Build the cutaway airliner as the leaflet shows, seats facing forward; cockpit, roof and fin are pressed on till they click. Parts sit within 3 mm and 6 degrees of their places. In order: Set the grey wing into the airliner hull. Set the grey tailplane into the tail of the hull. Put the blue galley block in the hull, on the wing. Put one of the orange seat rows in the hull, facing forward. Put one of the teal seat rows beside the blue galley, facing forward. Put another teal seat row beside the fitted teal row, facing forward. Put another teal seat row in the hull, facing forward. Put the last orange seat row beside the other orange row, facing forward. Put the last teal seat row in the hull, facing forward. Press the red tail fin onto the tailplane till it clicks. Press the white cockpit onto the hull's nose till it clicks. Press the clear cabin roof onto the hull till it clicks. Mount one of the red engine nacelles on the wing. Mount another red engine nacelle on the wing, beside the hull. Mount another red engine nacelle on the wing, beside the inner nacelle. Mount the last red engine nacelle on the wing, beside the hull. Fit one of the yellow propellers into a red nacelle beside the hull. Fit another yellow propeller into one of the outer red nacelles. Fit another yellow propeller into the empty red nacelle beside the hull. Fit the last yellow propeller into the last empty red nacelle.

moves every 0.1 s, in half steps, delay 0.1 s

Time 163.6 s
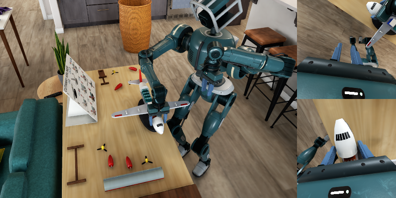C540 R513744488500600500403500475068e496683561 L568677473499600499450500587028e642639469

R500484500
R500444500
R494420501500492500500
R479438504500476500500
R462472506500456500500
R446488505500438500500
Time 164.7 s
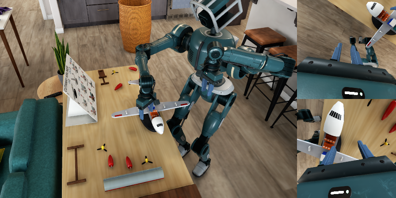C540 R495730490500600500442500418069e492675565 L568677473499600499450500587028e642639469

R434498507500420500500
R437500507498424501500
R445502506498432501500
R457502504501446502500
R470500502501460502500
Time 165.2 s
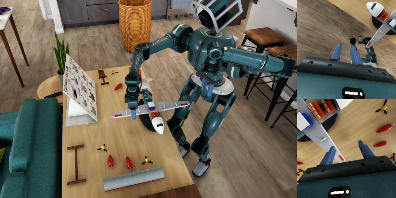C540 R479729492500600499505499400072e491675566 L568677473499600499450500587028e642639469

R480500501500476500500
hold
R498500501500496500500
hold
hold
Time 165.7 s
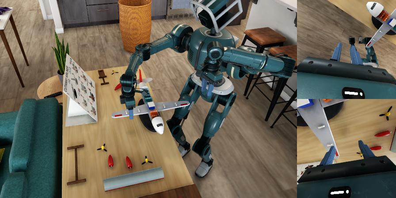C540 R474729492500600500525500403072e492675565 L568677473499600499450500587028e642639469

B500501500
B502505500
B505512500
B508519500
B511525500
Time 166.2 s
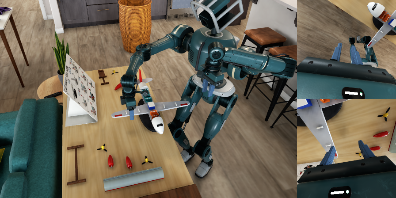C540 R475729490500600500525500403072e493675563 L569677471499600499450500587028e643639467

B513530500
B515534500
B515535500
B515535500
B514534500
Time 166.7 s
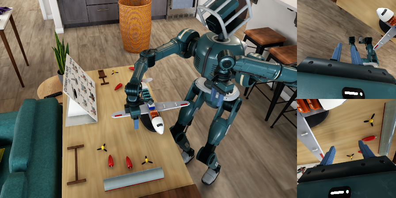C540 R482729473500600500525500403072e499675548 L576677453499600499450500587028e649639451

B513532500
B511527500
B509521500
B507514500
B504508500
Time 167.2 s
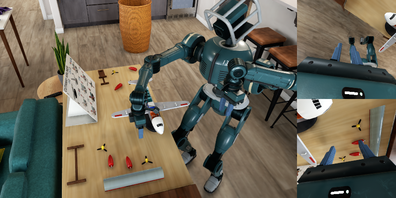C540 R488729458500600500525500403072e505675532 L582677439499600499450500587028e655639436

B502504500
B505507500
B511514500
B518523500
B523529500
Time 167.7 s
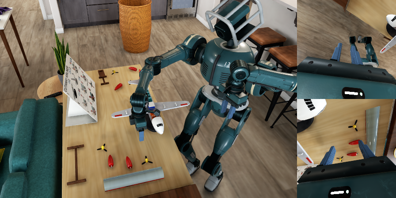C540 R489729455500600500525500403072e506675527 L583677436499600499450500587028e656639431

B526533500
B527534500
B526535500
B524532500
B522528500
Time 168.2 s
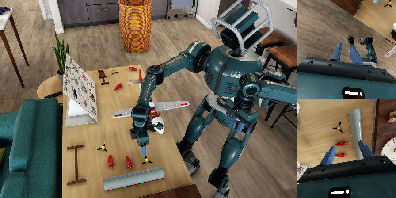C540 R492729431500600500525500403072e509675506 L585677412499600499450500587028e659639410

B518523500
B513516499
B507509499
hold
hold
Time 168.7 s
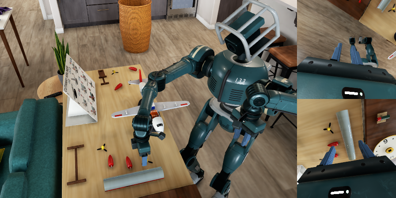C540 R493729420500600500525500403072e510675493 L587677400499600499450500587028e660639396

hold
hold
hold
R500520500
R500544500
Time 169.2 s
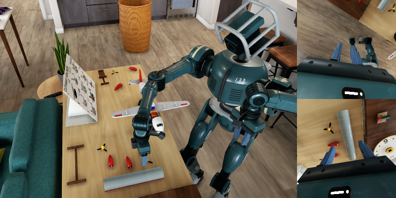C540 R493729420500600500525500403072e510675493 L587677401499600499450500587028e660639397

R502574499
R502590499
R502590499
R502580499
R502556499
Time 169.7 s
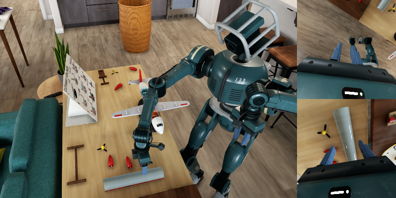C540 R493749420500600500525500403072e512684492 L587677401499600499450500587028e660639397

R502536499
R500518500
R500510500
hold
R500500500500502500500
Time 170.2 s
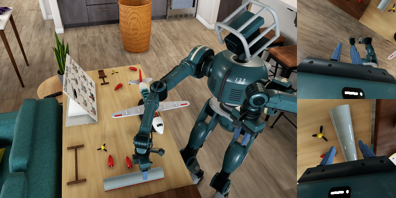C540 R493757420500600500525500403072e513689491 L587677401499600499450500587028e660639397

hold
hold
hold
R499510498
R501524497
R501544497
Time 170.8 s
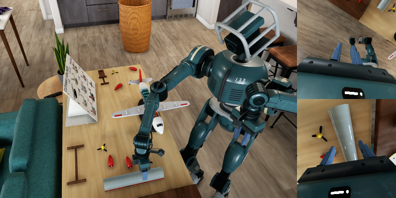C540 R493758420500600500525500403072e514689491 L587677401499600499450500587028e660639397

R499552498
R500546500
R500530500
R500518500
R500510500
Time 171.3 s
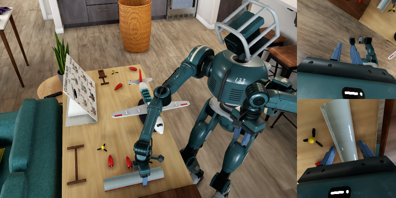C540 R493768420500600500525500403072e518694488 L587677401499600499450500587028e660639397

hold
hold
R500500500498500501474
hold
hold
